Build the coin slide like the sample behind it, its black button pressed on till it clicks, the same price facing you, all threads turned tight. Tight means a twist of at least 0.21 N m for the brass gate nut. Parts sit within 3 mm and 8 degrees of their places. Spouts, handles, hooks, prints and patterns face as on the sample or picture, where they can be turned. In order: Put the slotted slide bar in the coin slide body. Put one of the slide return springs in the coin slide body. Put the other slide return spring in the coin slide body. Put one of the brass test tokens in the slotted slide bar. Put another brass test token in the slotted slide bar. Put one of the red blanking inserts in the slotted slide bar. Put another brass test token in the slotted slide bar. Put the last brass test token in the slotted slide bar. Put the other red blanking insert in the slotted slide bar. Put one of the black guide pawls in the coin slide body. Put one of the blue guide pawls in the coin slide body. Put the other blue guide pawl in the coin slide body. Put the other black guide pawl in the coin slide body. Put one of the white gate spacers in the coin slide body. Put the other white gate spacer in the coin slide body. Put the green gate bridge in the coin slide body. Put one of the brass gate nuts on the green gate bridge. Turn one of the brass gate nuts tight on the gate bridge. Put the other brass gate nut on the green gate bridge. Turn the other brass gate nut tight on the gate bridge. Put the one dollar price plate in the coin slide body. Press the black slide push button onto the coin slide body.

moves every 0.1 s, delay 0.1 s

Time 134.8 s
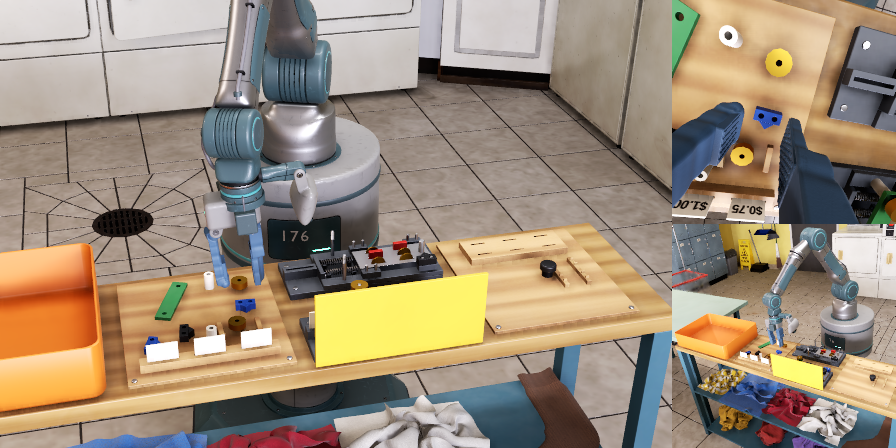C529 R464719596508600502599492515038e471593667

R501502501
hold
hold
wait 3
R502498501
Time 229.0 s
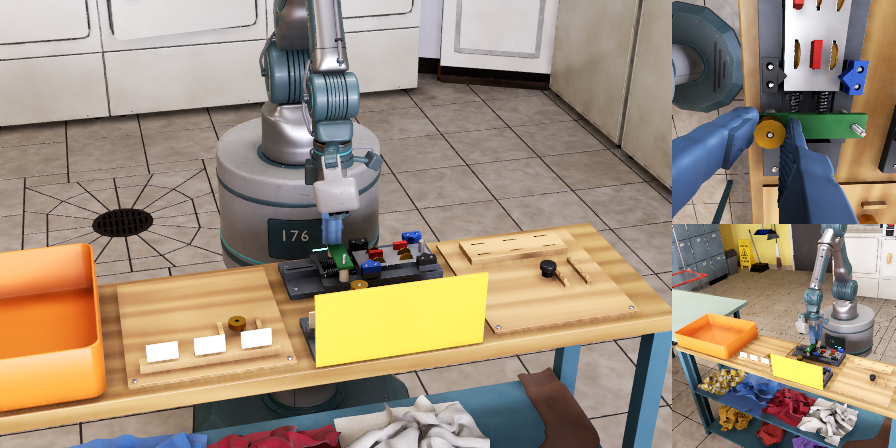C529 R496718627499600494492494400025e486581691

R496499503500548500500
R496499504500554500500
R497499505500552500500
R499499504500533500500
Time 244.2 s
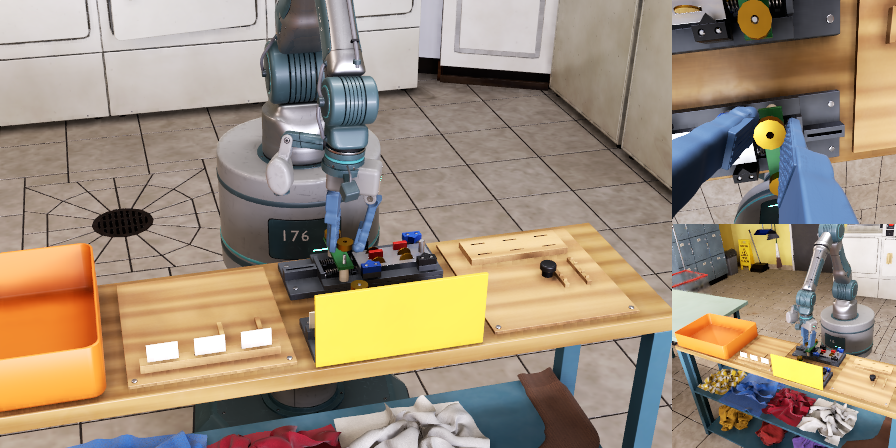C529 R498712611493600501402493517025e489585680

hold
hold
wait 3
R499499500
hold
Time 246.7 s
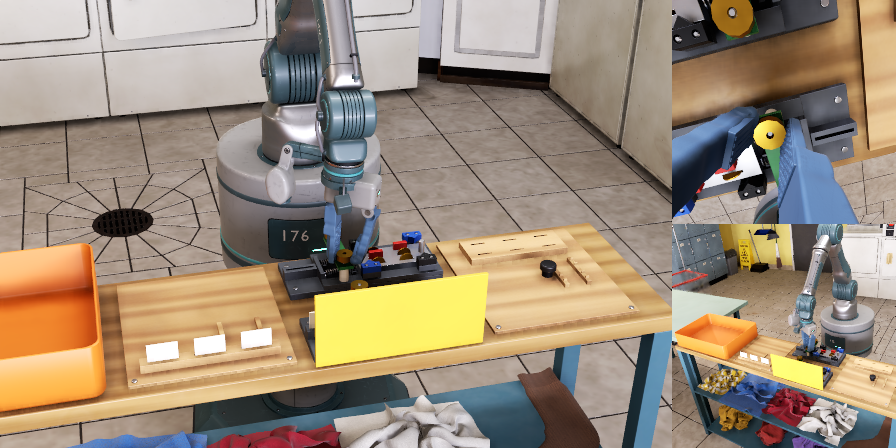C529 R498717612494600502409493540025e489587677

R505499505500556500500
R505499504500557500500
R506499503501557500500
R506499501501556499500
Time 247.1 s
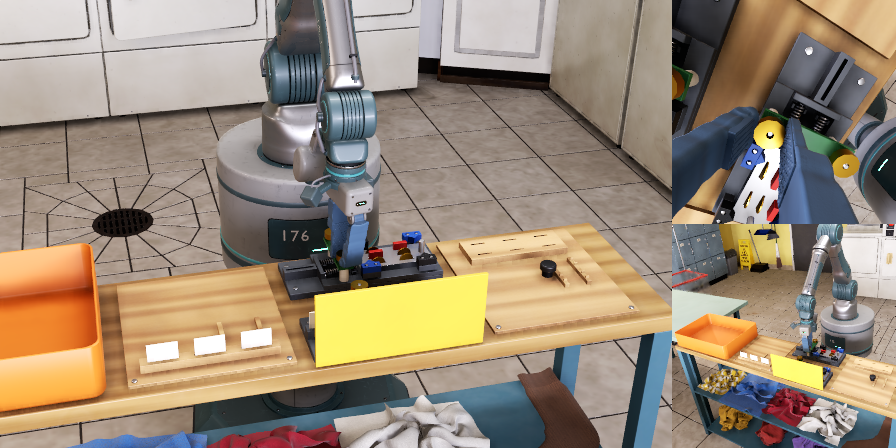C529 R500717614498600507480493598025e489587677

R506499500500556499500
R505499499500556500500
R505499498500556500500
R504499497500556499500
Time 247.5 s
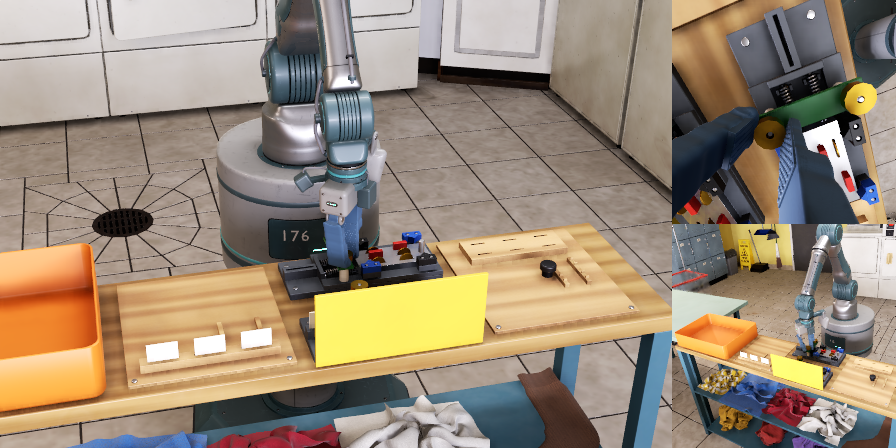C529 R503717613502600507551493586025e489588676

R503499496500556499500
R502499496500556500500
R501499495500556500500
R499499495500556499500
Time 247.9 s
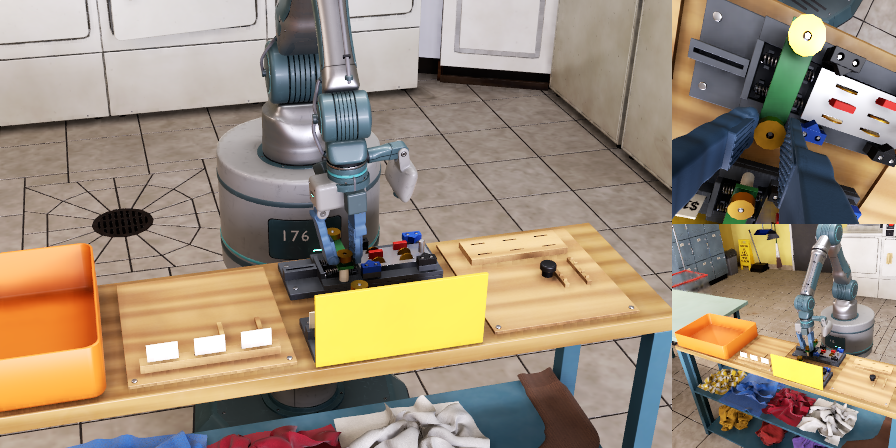C529 R504717611506600503598494519025e489587677

R498499495499556499500
R497499496499556500500
R496499497500556500500
R495499498500556500500
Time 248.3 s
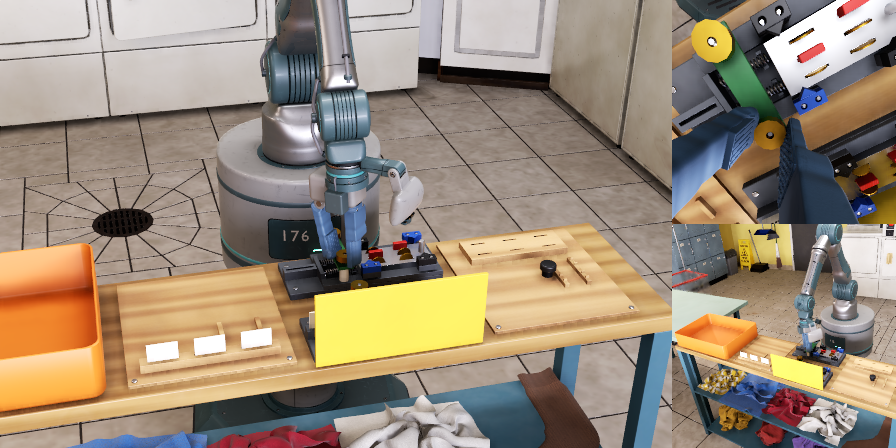C529 R503717608505600497579494439025e489587677

R494499499499556500500
R494499500499556500500
R494499501500556500500
R494499502500556500500
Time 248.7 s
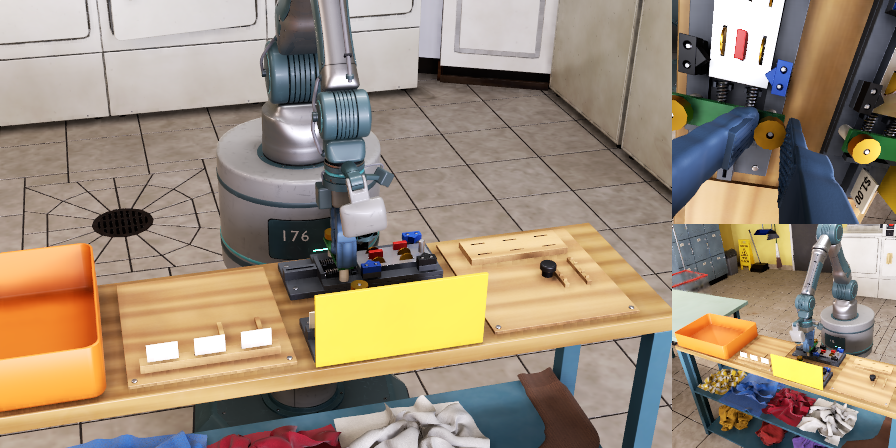C529 R501717607501600495507494400025e489587678

R494499503499556500500
R495499505499556500500
R496499505500552500500
R498499504500532501500
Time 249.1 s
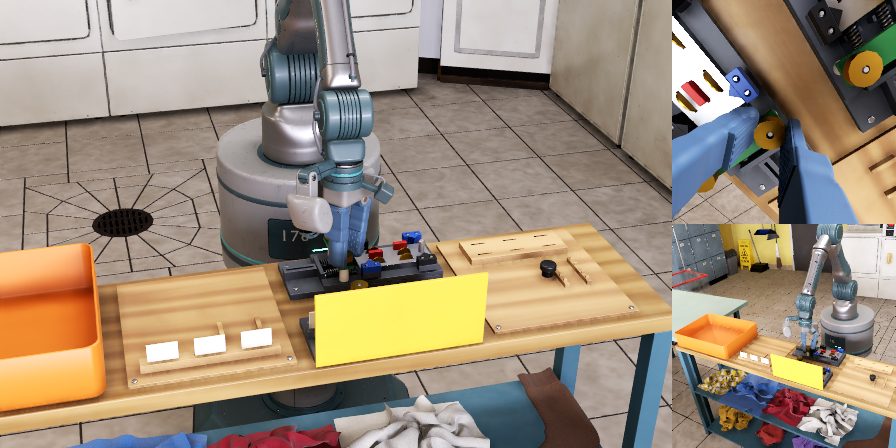C529 R498717608497600495430494429025e489587678

R500499502500511501500
hold
R500499501
R500499501500500500513
R499499500
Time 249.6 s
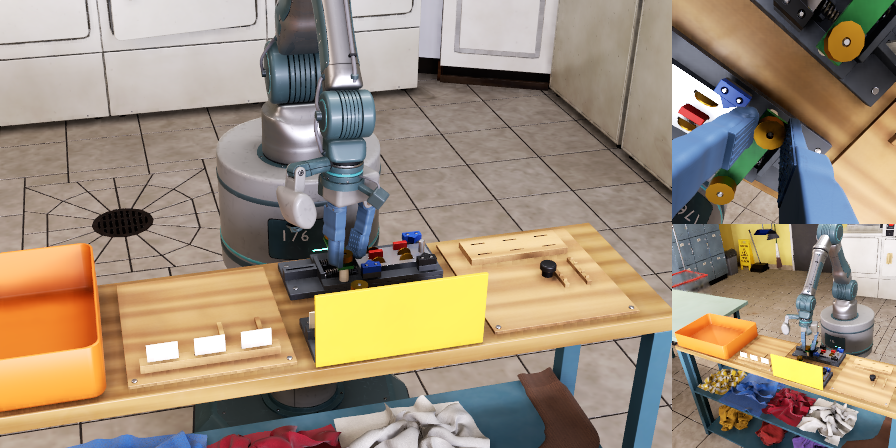C529 R498717608495600496418494443025e489587678

R498498499500496501500
R500498496500476501500
R503499495500455500500
R505499495500446500500
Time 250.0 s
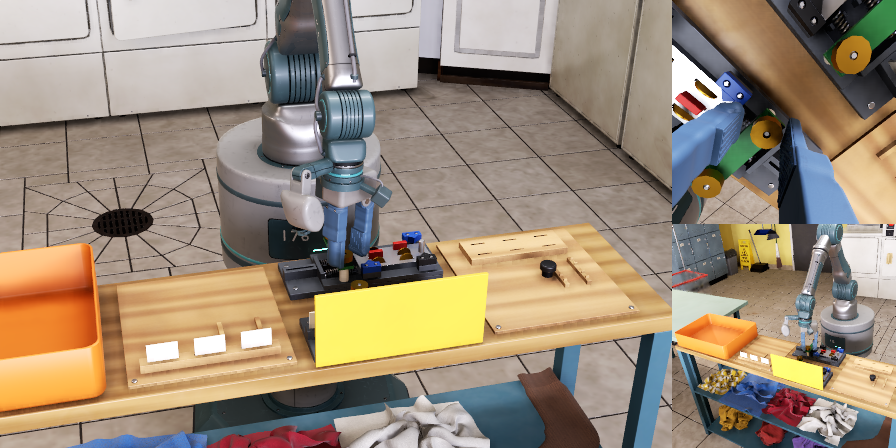C529 R498717607496600495442494419038e489587677

R507499497500444500500
R509499499500444500500
R509499501500444500500
R508498503500444499500
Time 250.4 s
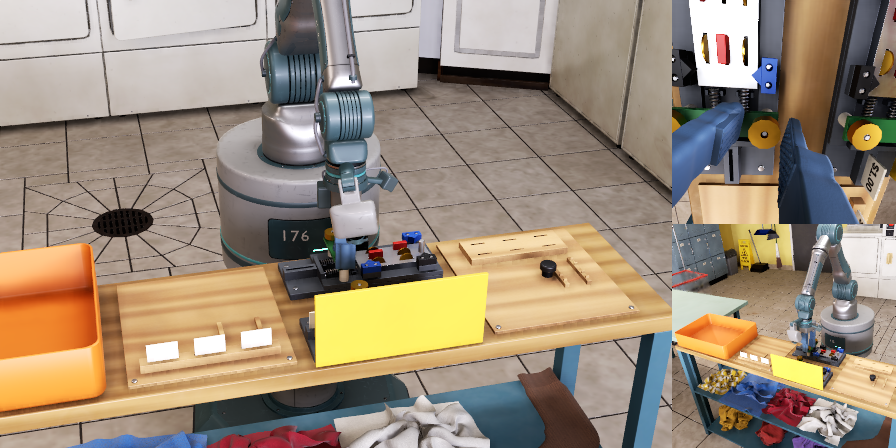C529 R501717606500600494512494401038e489587677

R507499505500444499500
R506499507500444499500
R506499508500444500500
R504499508500444500500
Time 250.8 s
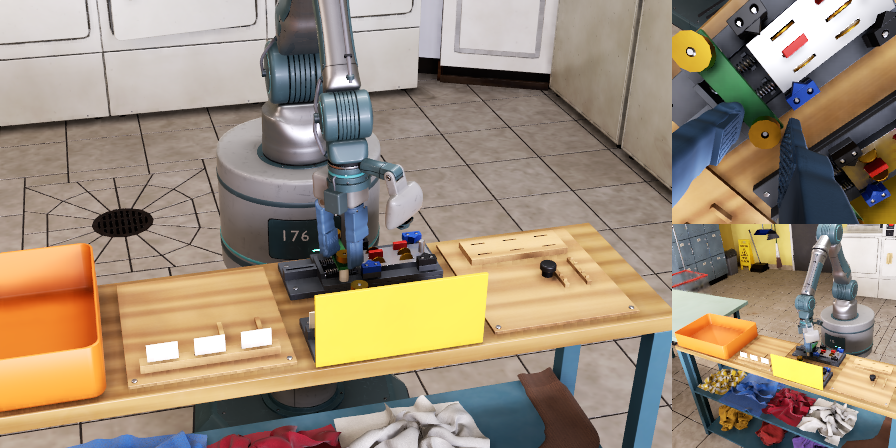C529 R505717608506600497582494443038e489587677

R502499509500444500500
R500499509500444499500
R499498510500444500500
R497499509500444500500
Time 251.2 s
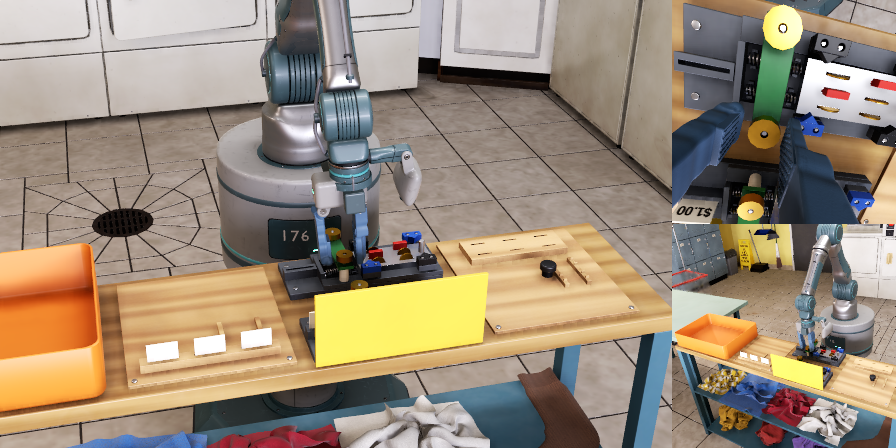C529 R505717612506600503594493534038e489587677

R495499508500444500500
R493499507501444500500
R492499506500444500500
R492499504500444500500
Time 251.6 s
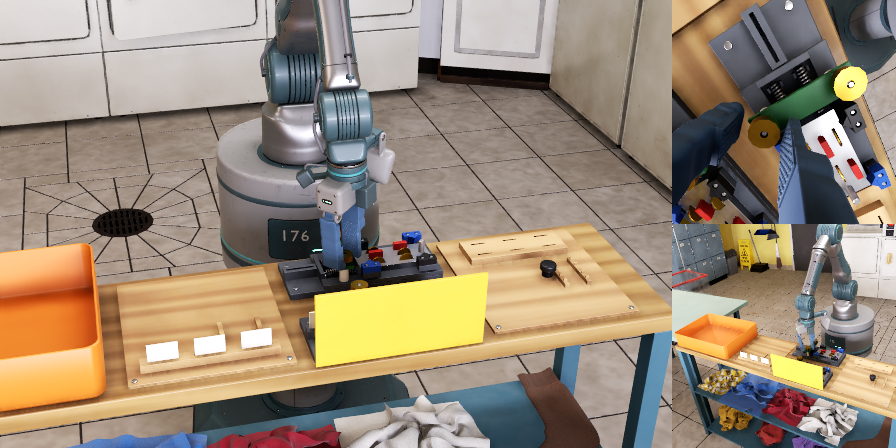C529 R503717614503600507546492588038e489587677

R491499503500444501500
R491499500500444501500
R492499498500444500500
R492498497500444500500
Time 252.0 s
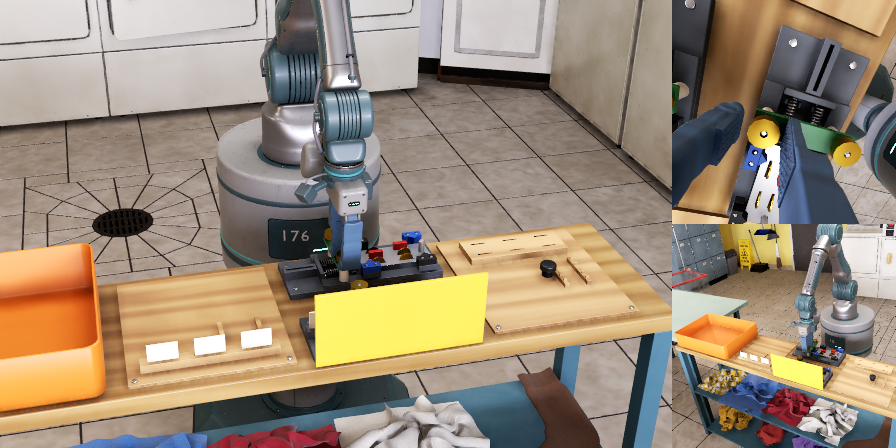C529 R499717614497600507455492589038e489587677

R493498496499444500500
R496499494499445500500
R499499493500449501500
R500499495500467501500
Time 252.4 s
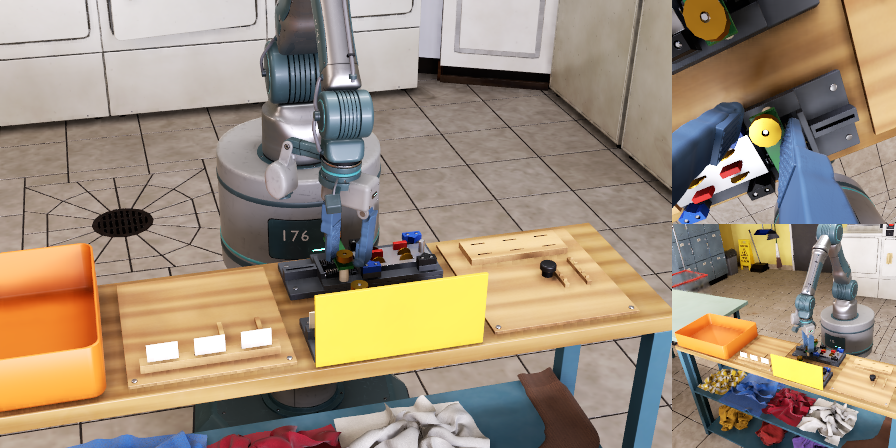C529 R497717612494600503407493536038e489587677

hold
hold
hold
R500499501500500500462
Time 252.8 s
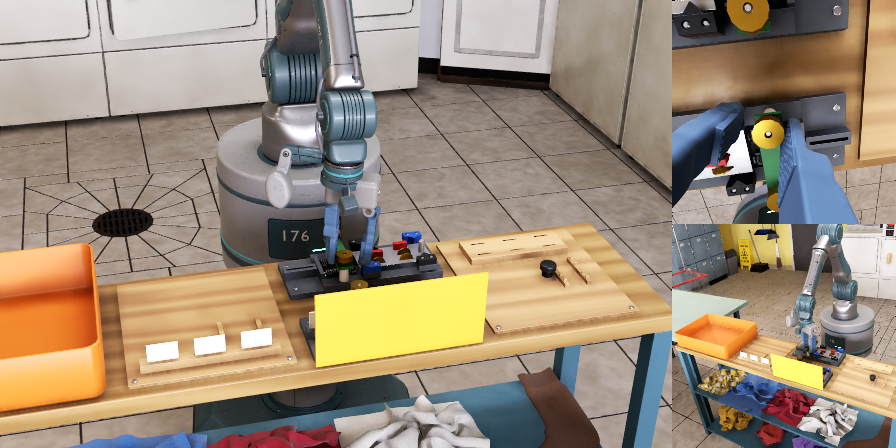C529 R497717611493600502402493517038e489587677

hold
hold
hold
hold
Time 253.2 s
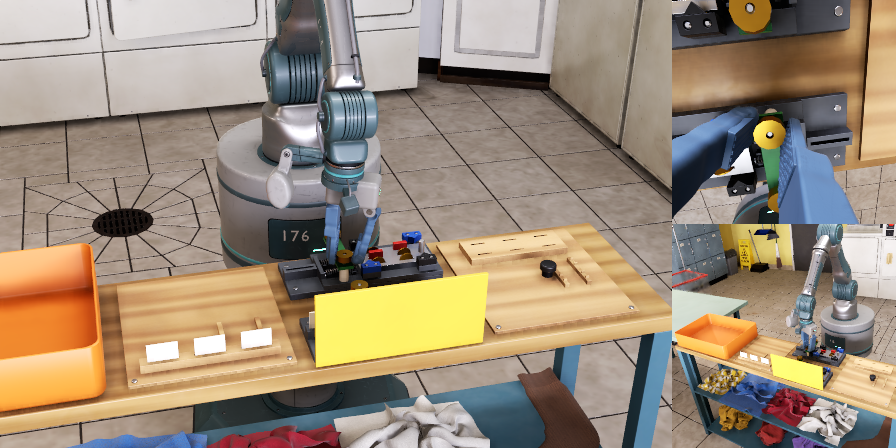C529 R497717611493600502402493517025e489587677

hold
R500499501500504500500
R501499503499524500500
R502499505499545500500
R503499506500554499500
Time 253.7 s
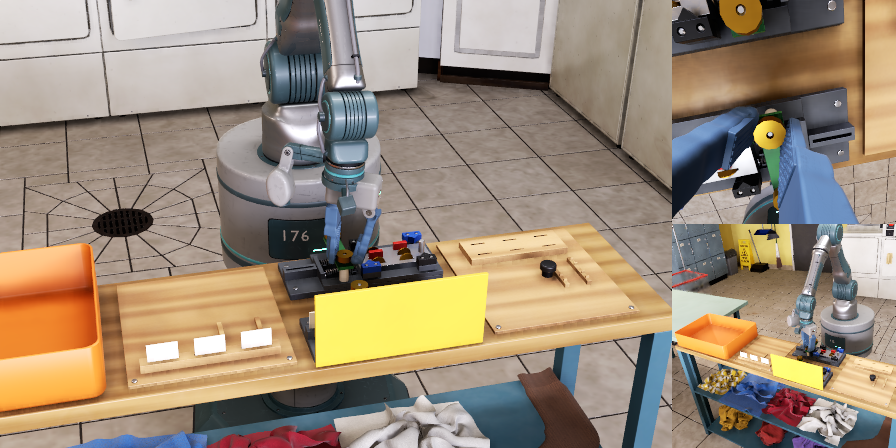C529 R498717612493600503409493541025e490587677

R504499505500556499500
R505499504500556500500
R506499503500556500500
R506499502500556500500
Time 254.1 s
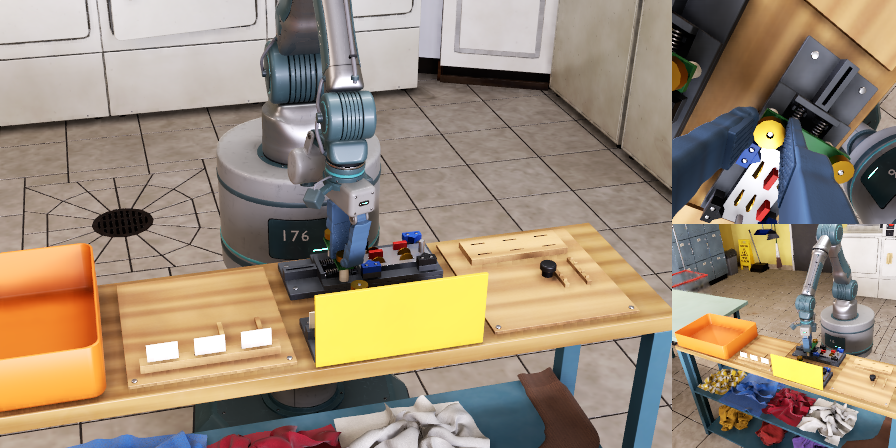C529 R499717613497600506460493591025e489587676

R506498501500556499500
R506499499500556499500
R505499498500556499500
R504499497500556499500
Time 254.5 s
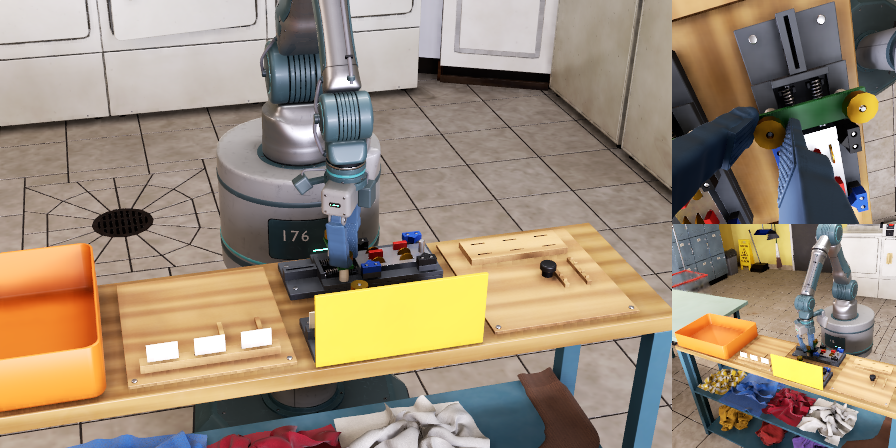C529 R502717613502600507542493591025e489588676

R503499496500556500500
R502499496500556500500
R501499495500556499500
R500499495500556499500
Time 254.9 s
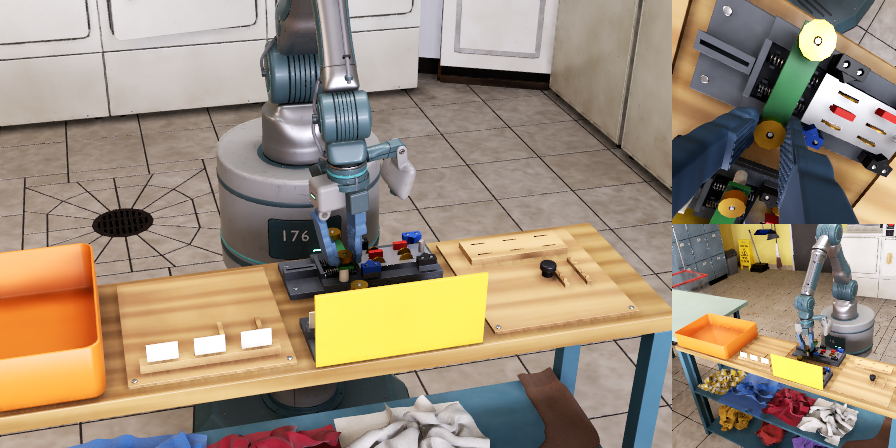C529 R504717611506600503596493529025e489587677

R498499495500556499500
R497499496500556500500
R496499496499556500500
R495498497499556500500
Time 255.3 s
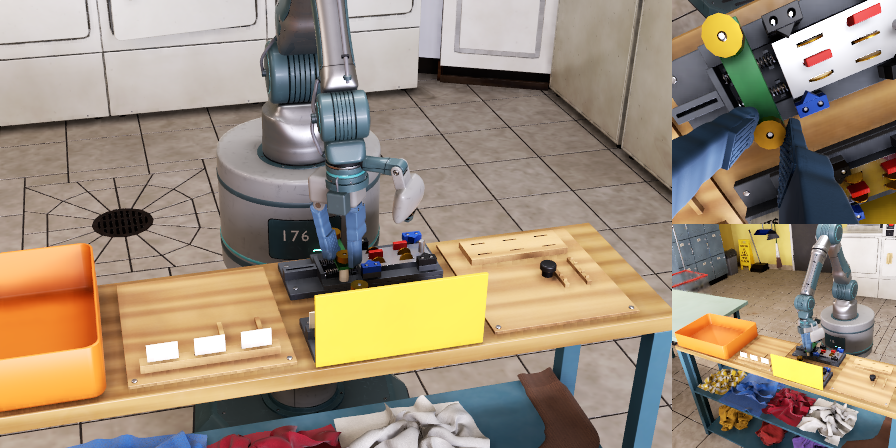C529 R503718608505600497579494439025e489587677

R495499498499556500500
R494499500499556500500
R494499501499556500500
R494499502500556500500
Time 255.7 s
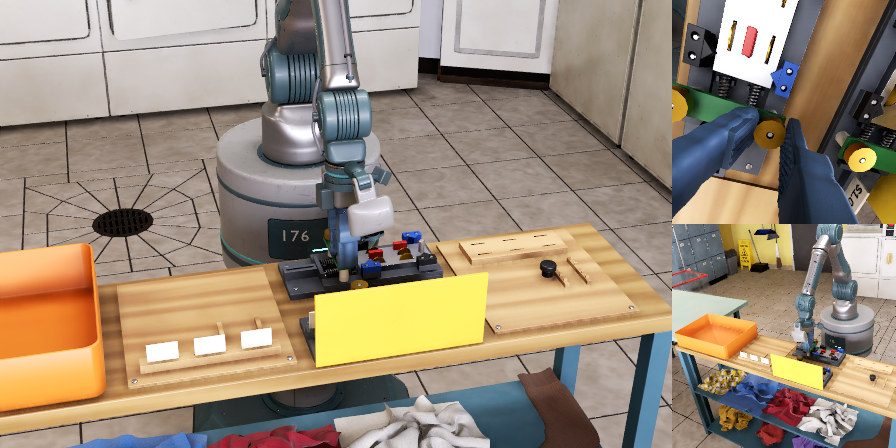C529 R501718607501600494517494402025e489587678

R494499503500556500500
R495498504499556500500
R496498505500552500500
R498498504500532501500
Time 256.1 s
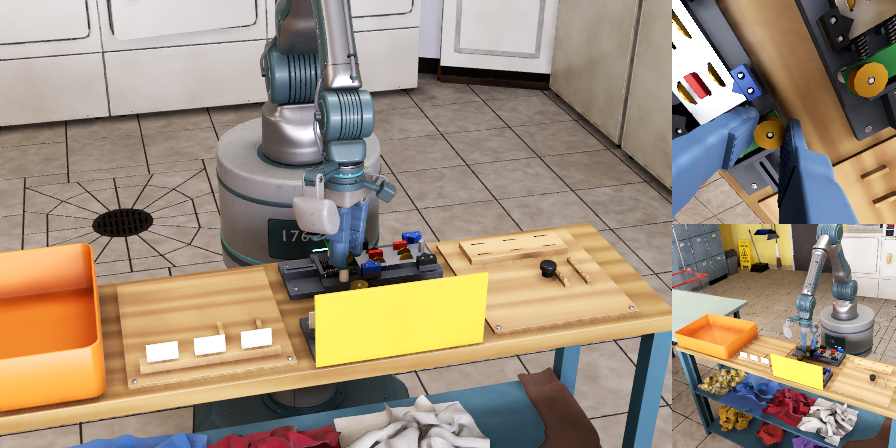C529 R499718608496600495438494422025e489587678

R499498502500511501500
hold
hold
hold
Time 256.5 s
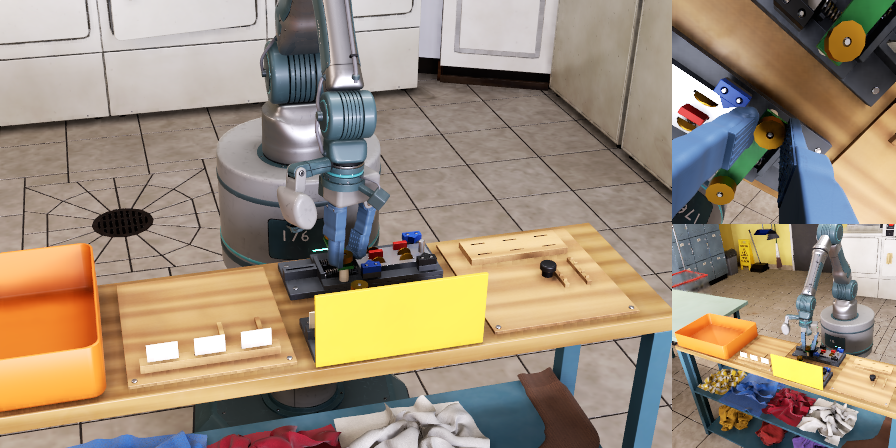C529 R498718608494600497418494443025e489587677

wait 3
R499498500500500500513
R498498499500496500500
R500498496500477500500
R503498495500456500500
R506499496499446500500
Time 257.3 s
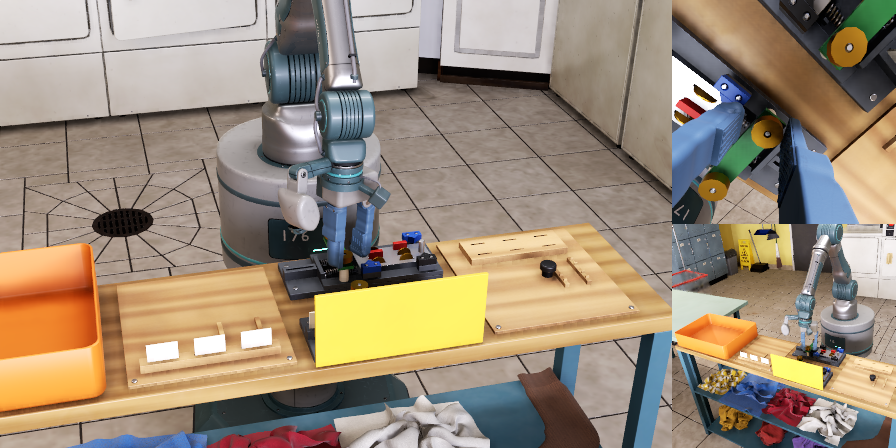C529 R498717607495600496427494432038e489587677

R507499497499444500500
R508499499500444500500
R508499501500444500500
R508499503500444500500
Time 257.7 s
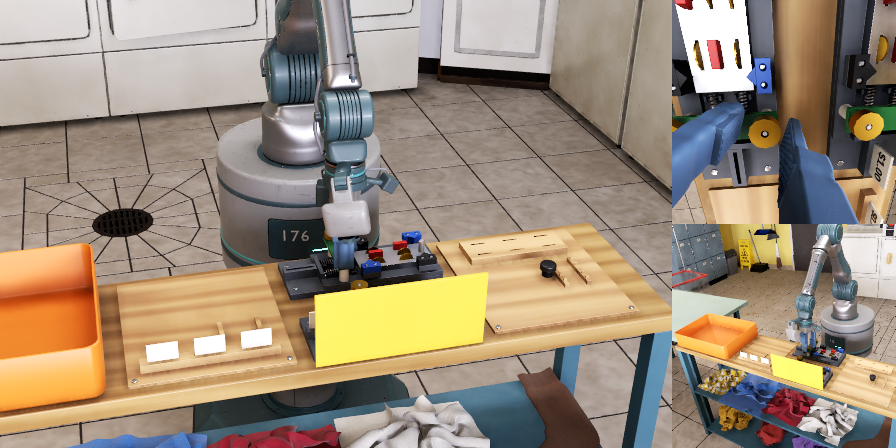C529 R501717606500600494501494400038e489587677

R508499505500444499500
R507499506500444499500
R505499508500444500500
R504499509500443500500
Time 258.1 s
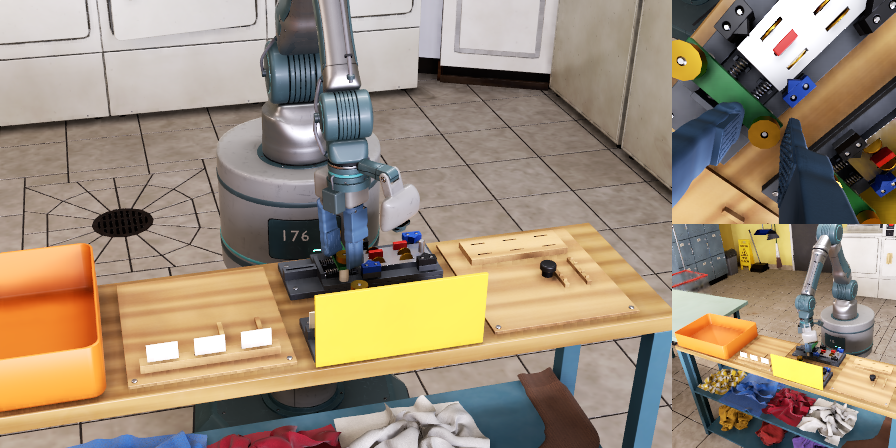C529 R504717608506600496575493435038e489587677

R502499509500443500500
R500499509500444500500
R498498509501445500500
R497498509501444500500
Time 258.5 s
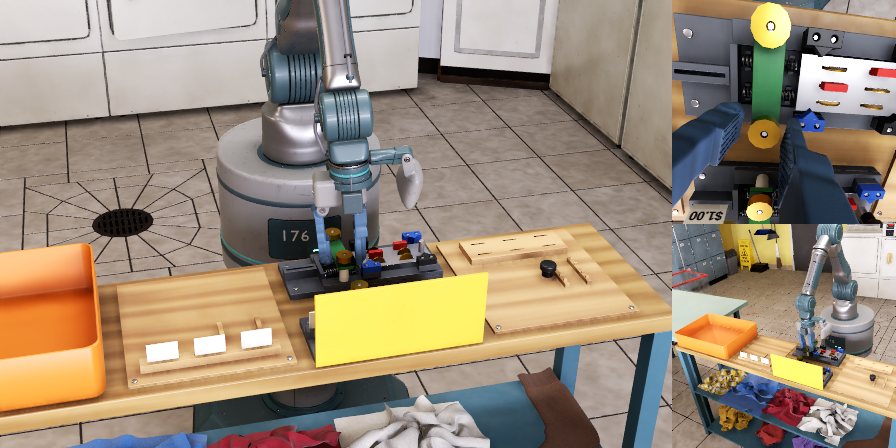C529 R505717611507600501599493514038e489587677

R495499508500444500500
R494499508500444500500
R492499506500444500500
R492499504500444500500
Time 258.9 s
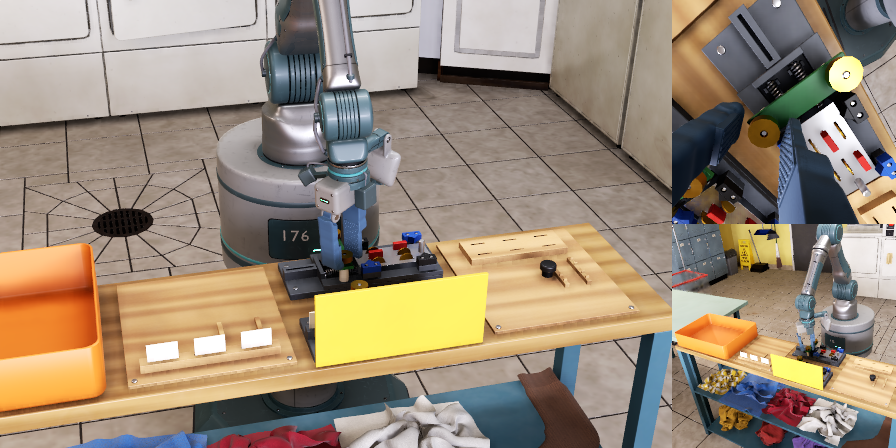C529 R503717614504600506555493583038e489587677

R491499502500444500500
R491499500500444501500
R491499499500444501500
R493499497500444500500
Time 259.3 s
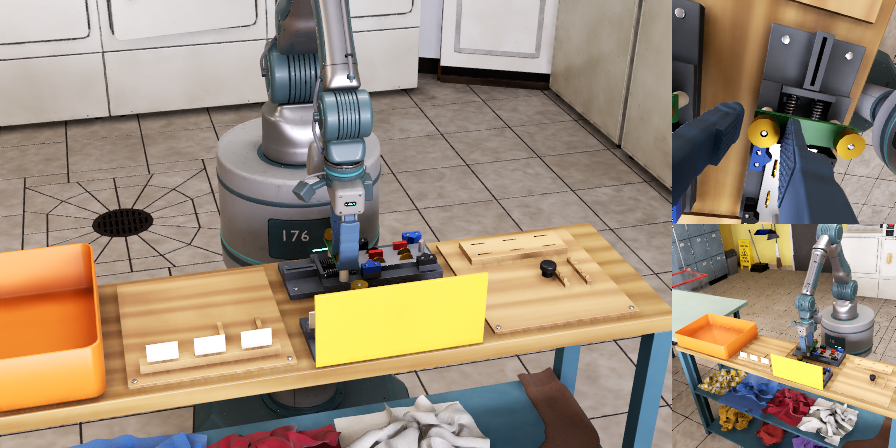C529 R499717615498600507474492596038e489587677

R494499495500445500500
R496499493499445500500
R498499493499448500500
R499498496500467501500
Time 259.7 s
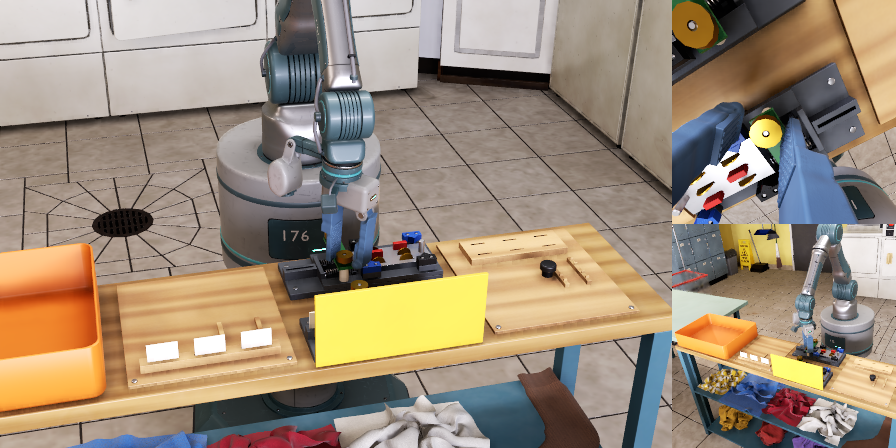C529 R497717612494600503407493536038e489587677

hold
R500499501500499500500
hold
hold
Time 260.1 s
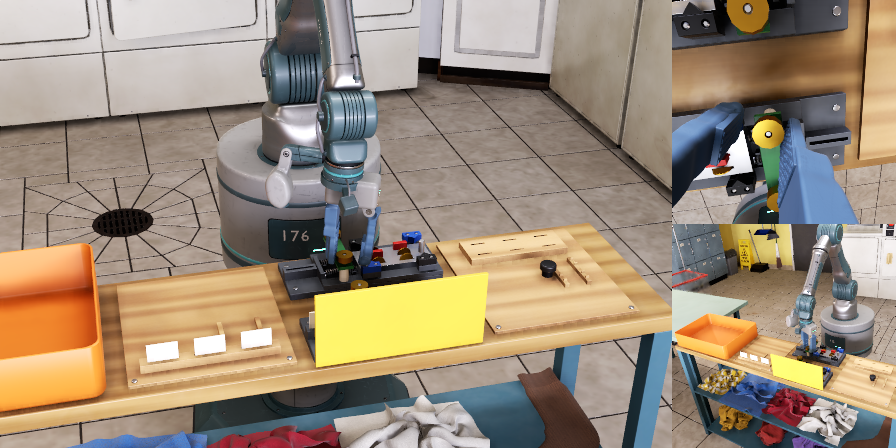C529 R497717611493600502402492517038e489587677

R500499501
hold
hold
R500500501
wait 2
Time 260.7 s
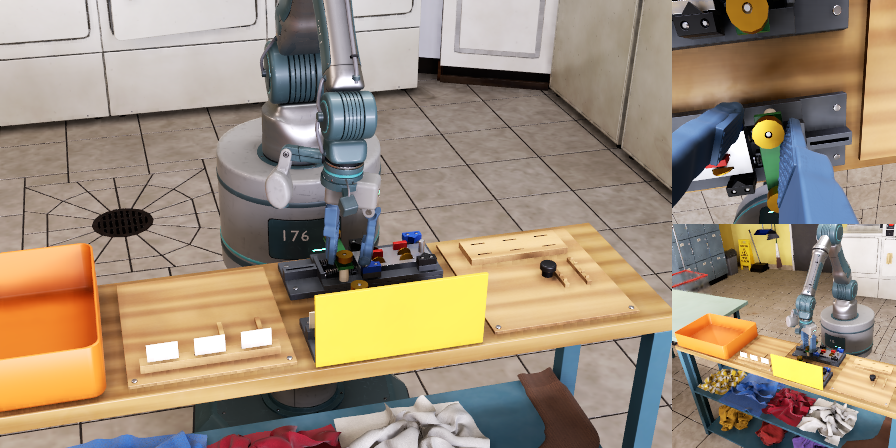C529 R497718611493600502402493518038e489587677

hold
R500498501499500500462
hold
hold
R499499501
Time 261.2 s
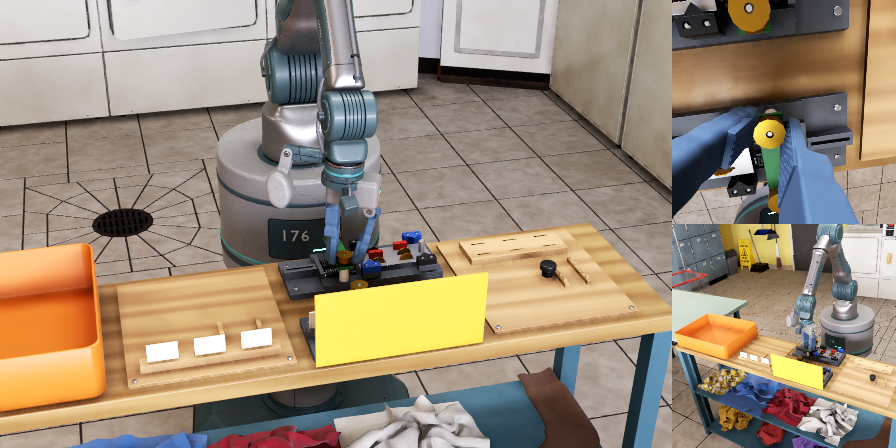C529 R497717611493600501402493518025e489587677

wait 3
R500499501
R501499502500512500500
R502499505500535499500
R503499506500551499500
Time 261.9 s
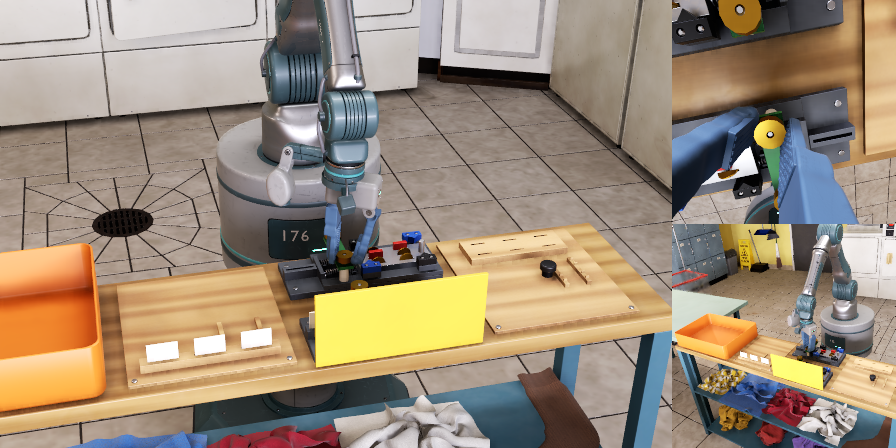C529 R498717612493600502405493532025e490587677

R504499506500555500500
R505499505500556500500
R505499504501556500500
R506499503500556499500
